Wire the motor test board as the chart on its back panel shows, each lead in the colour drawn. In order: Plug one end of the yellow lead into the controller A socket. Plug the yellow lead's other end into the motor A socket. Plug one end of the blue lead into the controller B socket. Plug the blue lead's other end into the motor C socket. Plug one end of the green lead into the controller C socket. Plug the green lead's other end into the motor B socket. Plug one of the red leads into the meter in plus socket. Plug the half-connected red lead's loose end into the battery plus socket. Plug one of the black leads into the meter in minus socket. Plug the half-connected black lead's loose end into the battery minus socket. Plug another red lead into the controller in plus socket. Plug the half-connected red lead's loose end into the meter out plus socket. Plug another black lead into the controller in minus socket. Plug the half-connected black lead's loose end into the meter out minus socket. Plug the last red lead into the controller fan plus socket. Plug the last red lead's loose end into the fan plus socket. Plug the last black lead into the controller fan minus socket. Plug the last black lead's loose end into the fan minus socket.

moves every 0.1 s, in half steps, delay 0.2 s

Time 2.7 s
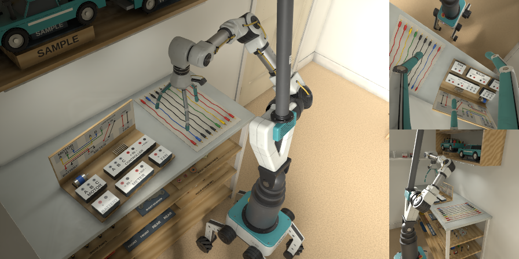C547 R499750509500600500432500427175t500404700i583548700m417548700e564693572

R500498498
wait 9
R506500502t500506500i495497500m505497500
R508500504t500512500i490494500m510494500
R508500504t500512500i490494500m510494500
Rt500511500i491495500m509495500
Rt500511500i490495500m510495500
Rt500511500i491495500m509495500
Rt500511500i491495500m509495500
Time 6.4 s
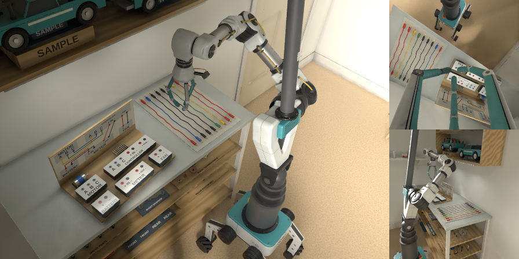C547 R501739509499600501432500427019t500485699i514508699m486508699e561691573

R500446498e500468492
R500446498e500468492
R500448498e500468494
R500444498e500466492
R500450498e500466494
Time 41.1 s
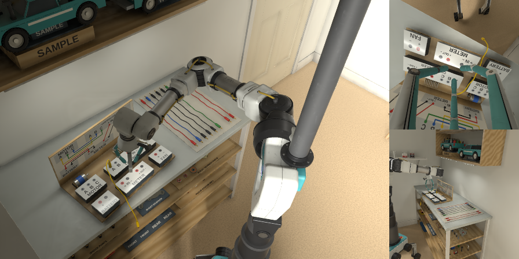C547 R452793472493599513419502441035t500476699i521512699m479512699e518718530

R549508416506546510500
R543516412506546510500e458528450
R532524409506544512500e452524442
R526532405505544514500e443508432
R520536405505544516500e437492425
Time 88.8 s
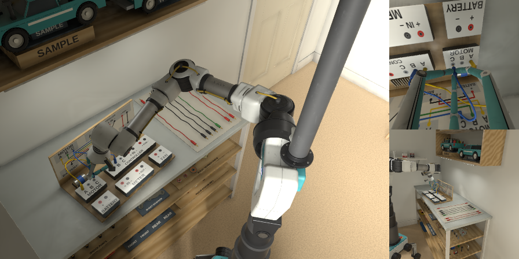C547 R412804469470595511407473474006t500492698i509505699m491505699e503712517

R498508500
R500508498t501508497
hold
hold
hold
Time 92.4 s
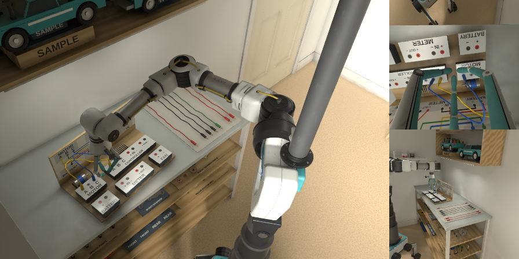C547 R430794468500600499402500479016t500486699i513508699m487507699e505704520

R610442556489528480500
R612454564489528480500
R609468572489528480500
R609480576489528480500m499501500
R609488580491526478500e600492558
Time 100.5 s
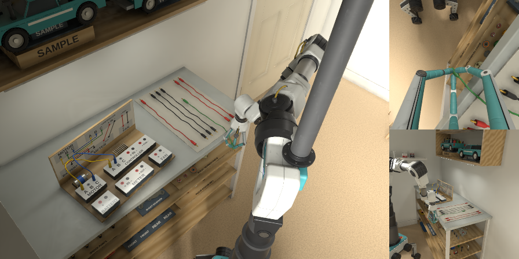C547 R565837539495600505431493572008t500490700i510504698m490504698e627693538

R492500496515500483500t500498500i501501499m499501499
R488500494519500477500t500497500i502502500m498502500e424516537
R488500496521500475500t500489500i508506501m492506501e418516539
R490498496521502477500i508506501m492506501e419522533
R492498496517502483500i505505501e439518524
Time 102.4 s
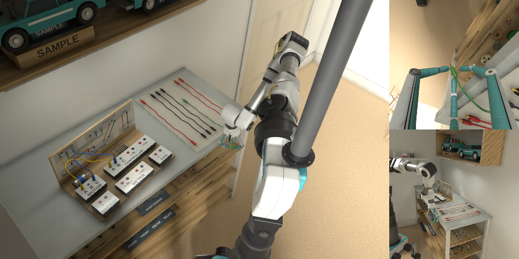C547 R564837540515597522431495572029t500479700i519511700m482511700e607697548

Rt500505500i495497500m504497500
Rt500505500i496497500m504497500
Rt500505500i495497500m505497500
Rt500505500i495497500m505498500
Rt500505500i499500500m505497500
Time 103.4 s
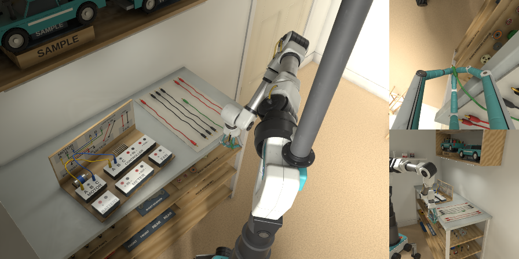C547 R564837540515597522431495572007t500491699i510506699m492505699e607697548

Ri483490493
hold
hold
hold
hold
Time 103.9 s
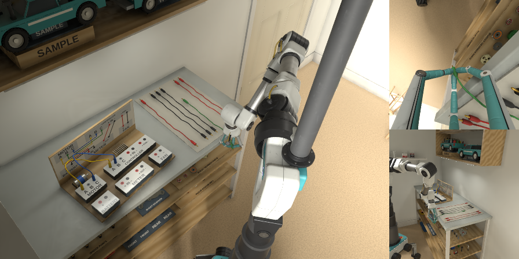C547 R564837540515597522431495572006t500492698i510506699m492504699e607697548

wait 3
R504478492
R508458488498500498500
R510432490490502492500t500510497m515494494
R506414496480504487500
R492396510476500489500e561458470
R479386519476492497500
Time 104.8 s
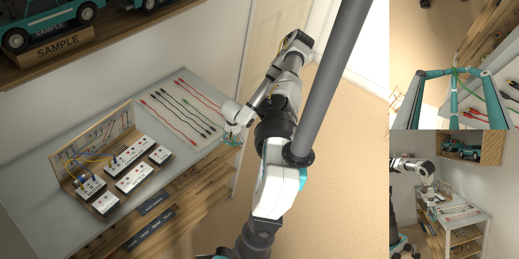C547 R566828539518597517431500573006t500492698i510505699m493505699e613691545

R467380531482482505500
R462380541490474510500
R456380546498470512500e549472466
R454382548501470514500e549480466
R454382546501470514500e537488471
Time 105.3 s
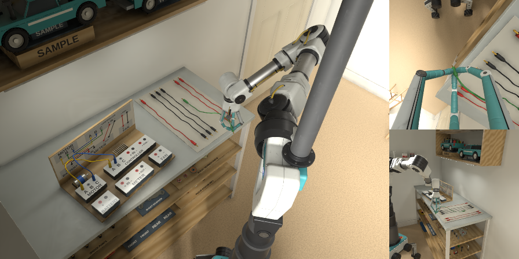C547 R559803546514599508422507563006t500492699i510505699m493505699e626682537

R454382546502470512500i482491492e527494479
R452380548498472510500e514496489
R450382550492472506500e502506502
R444382544490472506500e485514513
R439384534490470504500e471520525
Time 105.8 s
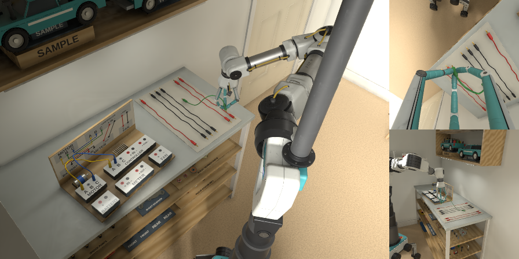C547 R548778557504600509411500545006t500492699i510505699m493505699e632681533

R427386515492470506500
R420392497494470504500
R411402474498470504500
R406414454500470504500
R404426438504472504500
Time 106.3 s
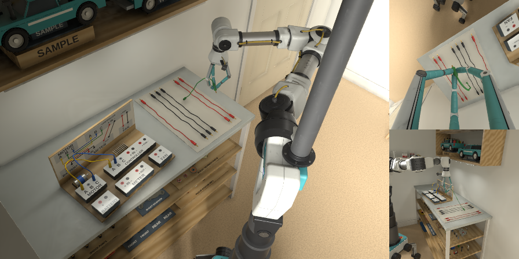C547 R533755560499600503403498524006t500492699i510505699m493505699e624685539

R403434428506472506500
R403438422506474506500
R403442420506474506500t501509496i481491492m514493494
R405446416506474504500
R407450412506474504500
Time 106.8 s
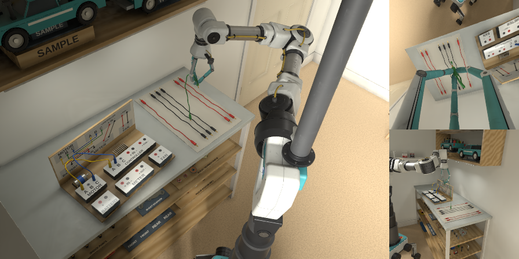C547 R511741546494600506400494503006t500492698i510505699m493505699e604691548

R410454406504474504500
R412460402504474506500
R416466397502474506500
R418470393502476506500e374520493
R422476389502476504500t501509498m514493495e382502487
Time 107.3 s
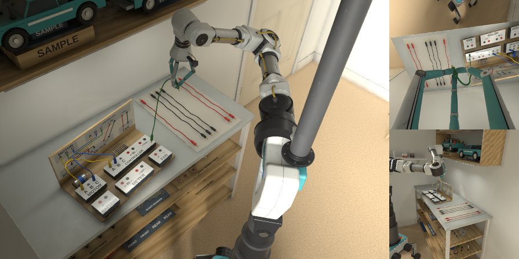C547 R491732527490599508402491483006t500492698i510506699m493505699e574700552

R424482387502476504500e397482484
R431488383500476504500e407466480
R435490381500478504500
R441494378498476504500t501509496i480491491
R447496374498474504500
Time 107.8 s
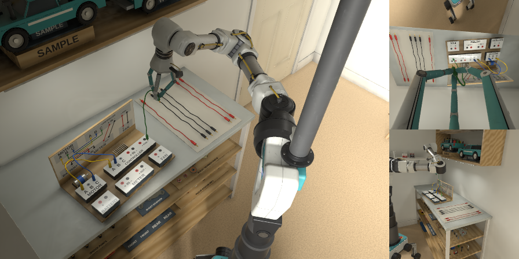C547 R474729503486599507406489467006t500492699i510506699m492505699e549697548

R459500368498472502500
R473500367498472502500
R491502364500470502500e455422468
R505502364500468502500e465416471
R525502367500466502500t501509497i482491492m515494494e465430469
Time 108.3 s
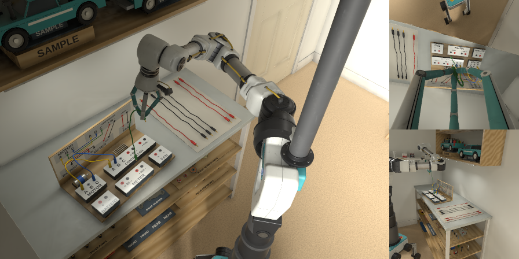C547 R465729476484599503415488449006t500492698i509506699m492505699e528694539

R541508366498464502500e453470462
R547518374498464500500
R551530380500464498500
R550554392502464496500
R544578408504464494500
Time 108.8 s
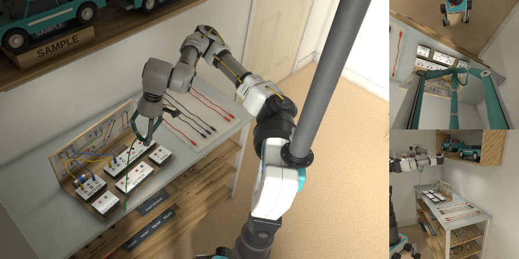C547 R472732448483599499431488429006t500492698i510506699m492505699e517684530

R533602431504466492500
R524618455506468492500
R515628479506474492500
R506632496506478492500e496578500
R495630514506480492500e510574510
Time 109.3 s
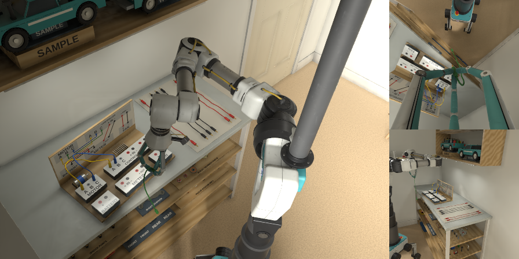C547 R479754434488599500450494414006t500492698i510506699m492505699e507694522

R485626527504480494500e523570521
R470614549500482498500t501508498i482490492m515495494
R457600568496484502500e564568553
R444574590494488506500e582554565
R436552602490490510500e591536568
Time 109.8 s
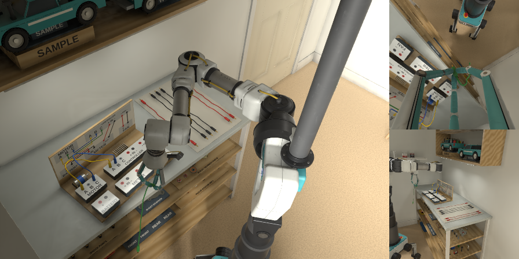C547 R474780441493600500462498407006t500491699i510505699m492505699e512709527

R430532609486492511500t501509497e595510568
R428522611486494511500e592502562
R428516613484496511500e584498551
R426512611483496513500
R426512611483496513500
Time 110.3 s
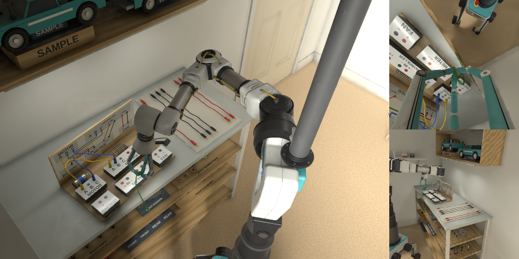C547 R458789467486598489469485406006t500492699i510505699m492505699e530713539

R426514611485494513500
R426516611485494513500
R428520605486496511500
R436532592488498510500
R449544570492498508500
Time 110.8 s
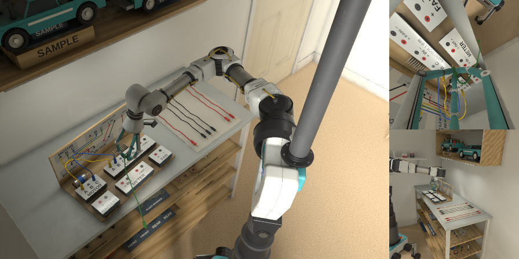C547 R443792488479595478474472408006t500492699i510505699m492505699e540714544

R462550547
R475546529
R487528514
R496514504
hold
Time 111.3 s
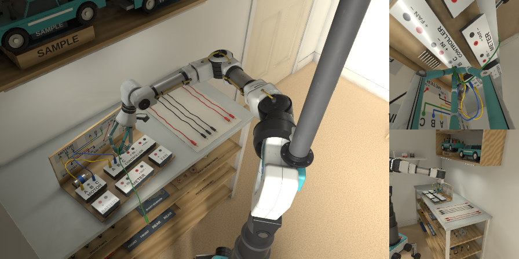C547 R434802499476593473476468409006t500492699i510505699m493505699e539718543

hold
hold
hold
R502496498
R502494498
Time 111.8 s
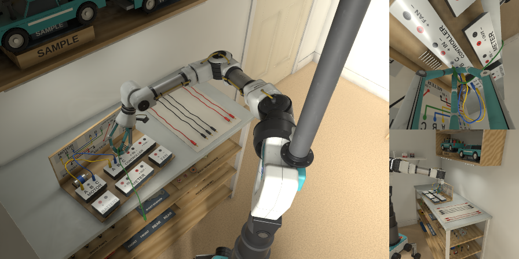C547 R434803499476593474476468408006t500492699i510505699m493505699e539718543

Re498494500
Rt501509497i481492492m514494494
hold
hold
hold
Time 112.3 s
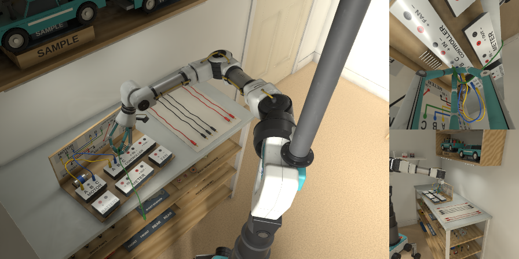C547 R434802499476593474476468408006t500492699i510505699m492505699e539717543

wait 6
R508504498
R512510498498500502500t501509496
R510514498
R504510498
R496508496t501509497m514493494
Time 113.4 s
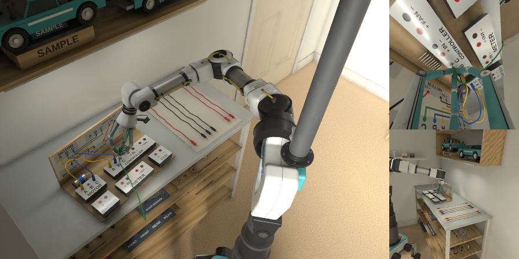C547 R435804499475593473476467409006t500492698i510506699m492505699e540718543

R496508494
R498508496
R502506496
R502504498
hold
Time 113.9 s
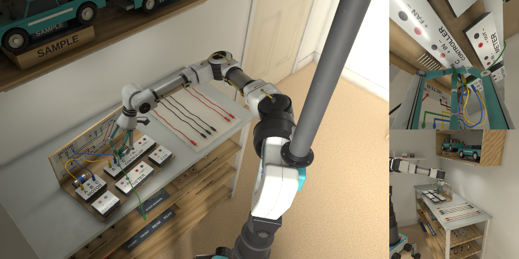C547 R434806499475593473476467409006t500492698i510505699m492505699e539719543

hold
hold
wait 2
R502500496
hold
hold
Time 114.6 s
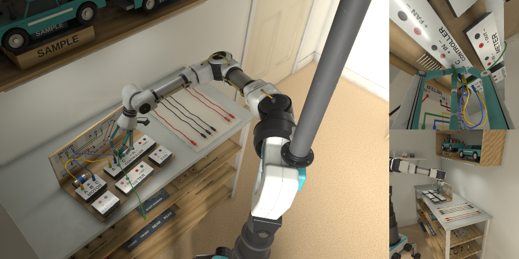C547 R435806499475593473476467409006t500492698i510506699m492505699e539719543

R500500494510500490500t501515495i472487487m523490490
R498498494521500481500t501516494i471486486m524489489
R494498490529500473500t501516494i471485485m525489488
R492498492531500471500t501515494i472486487
R494498492533500471500t501515494
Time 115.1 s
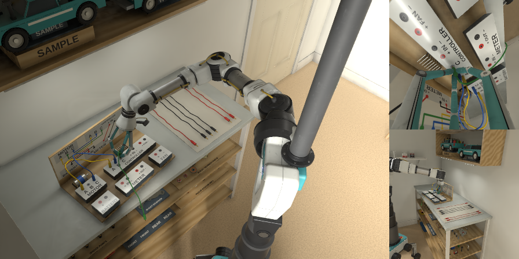C547 R435807498483597481474477406005t500493698i510506699m493505699e533718540

R496500494531500473500t501515494
R498504496525500481500t501515494i472486486
R502510498t501515494m523489489
R506516502t501515494
R506520504502502498500t501515494m523489490e494502496
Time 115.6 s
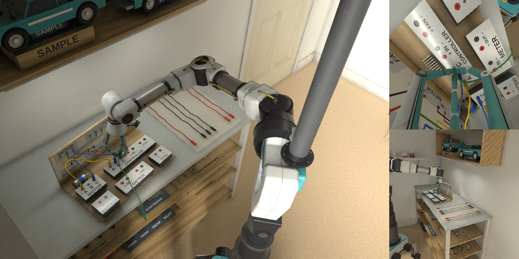C547 R434807498499600499472499404005t500493698i510506699m494505698e520718531

R506524504t502515494
R506528504t502515494
R506528502t502515494i471487487m522489491
R508530502t502515494
R508528500t500517493i474486489m522486490
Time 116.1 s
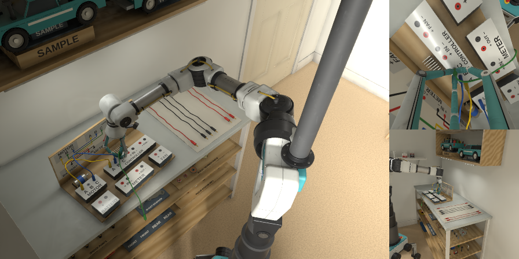C547 R434809498499600500472500404005t500493698i510505698m494505697e519718531

R508526500
hold
hold
R506512498t500509497i487492496m512493496
R504504498t500499500i500500501m500500501
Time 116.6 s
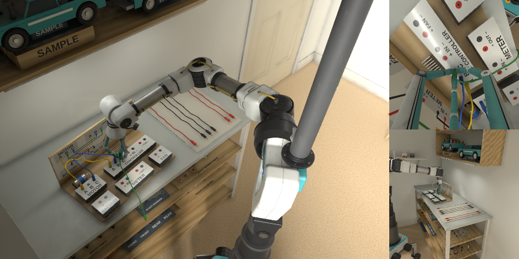C547 R434810498499600500471500404004t500493698i510505698m493504697e519718531

R504494500500500500500i501500500m499500500
R506478502500502500500t500499500i501501500m499501500
R515452515502508502500t500498500i501501499m499501499
R527428525504516502500t500497500i502501499m499501499
R545424528506528502500t500489501i507504500m493504500
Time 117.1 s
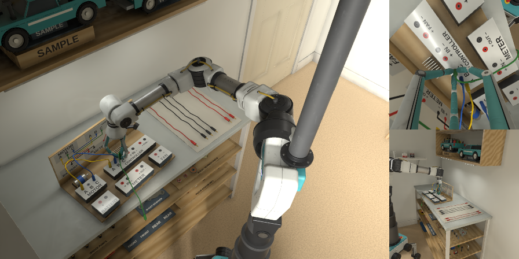C547 R435808499499600500470500405011t500491698i512507699m489506699e520717532

R557436516508538502500t500487501i509505501m490506501
R567456485508542504500i506504501
R570472453508544506500t500495501i503502501
R571482431508544508500e523494515
R571486421508546508500m499500500e512500506
